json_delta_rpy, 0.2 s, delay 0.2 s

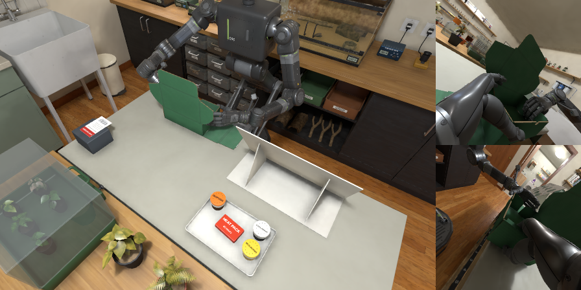R 482 -123 825, -2 22 -98, -6 97 22, 4, tips 16 42 121, 21 60 124, 5 61 123, -13 61 121, -27 69 109. L 470 92 886, 8 -99 -7, -95 -6 -30, 96, tips 15 20 119, 21 -114 120, 4 -114 121, -13 -115 117, -28 -112 97. Base. Camera 1211 633 1660, -55 -37 -75, -57 82 1

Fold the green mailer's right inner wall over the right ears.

{"right": {"position": {"x": -0.1, "y": -0.4, "z": -3.2}, "rotation": {"roll": -1.7, "pitch": -0.1, "yaw": 0.3}, "grip": 0.00, "little": {"little_x": -0.6, "little_y": -1.4, "little_z": -0.5}}}
